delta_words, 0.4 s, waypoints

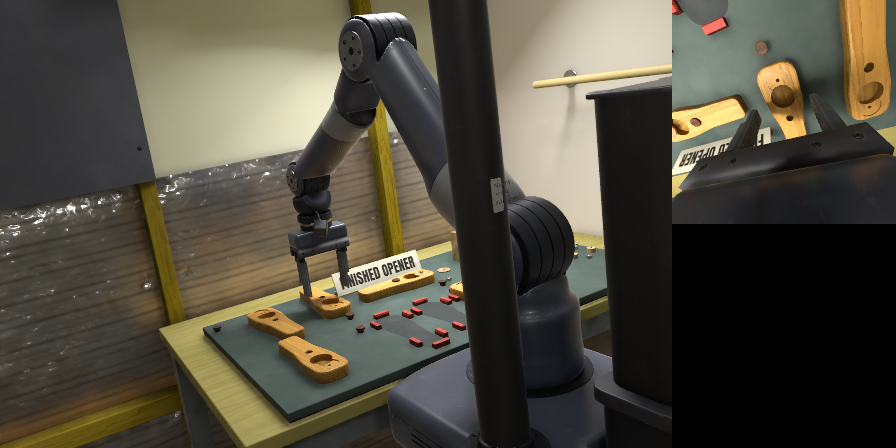R -77 366 1177, 0 100 0, -90 0 -43, 73. Base. Camera 437, -3 20 98, 99 15 0

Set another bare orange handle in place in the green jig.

R left 1 down 32 B500500500
